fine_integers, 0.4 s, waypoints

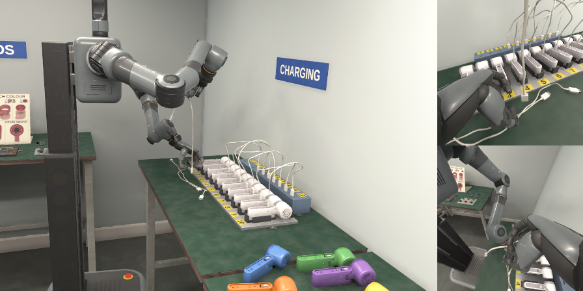R 396 -56 383, -48 -8 -88, 9 99 -13, 0, tips 18 38 108, 24 50 109, 6 45 63, -14 43 56. L 427 -27 61, 2 -46 -89, -99 -10 3, 15, tips 17 -24 108, 26 -68 109, 6 -44 75, -13 -41 66. Base. Camera 145 -1721 627, 22 94 -25, 97 -22 5
39626,-5593,38313,-1609,-26402,1485,0,1763,3785,10770,2418,4995,10902,560,4506,6342,-1355,4269,5611,42658,-2745,6109,20582,-18483,4713,1487,1741,-2449,10773,2591,-6814,10863,560,-4356,7500,-1314,-4057,6623,0,0,0

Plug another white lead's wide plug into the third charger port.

39587,-5556,38340,-1610,-26404,1484,0,2048,5339,9855,2322,3545,9803,560,4514,6344,-1342,4256,5644,42661,-4052,6118,20361,-18635,4676,1062,1741,-2949,10773,2591,-6314,10863,560,-4357,7511,-1337,-4088,6611,-1,0,0
